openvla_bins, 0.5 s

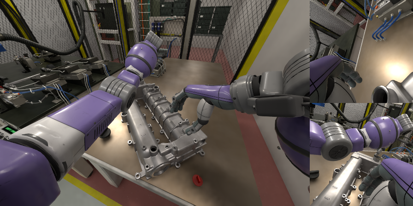R 72 43 288, -34 72 61, -42 -69 59, 60, tips 15 10 124, 21 84 125, 4 84 125, -12 85 121. L -102 -169 641, -33 81 49, 39 59 -70, 87, tips 15 4 124, 21 -98 126, 4 -98 125, -12 -98 121. Base. Head 26 39. Camera 1330, 0 -78 -63

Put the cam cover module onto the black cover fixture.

128 128 128 128 128 128 159 128 128 128 128 128 128 128 128 128 128 128 128 121 130 131 125 125 124 231 128 128 128 128 128 128 128 128 128 128 128 128 128 128 128 128 128
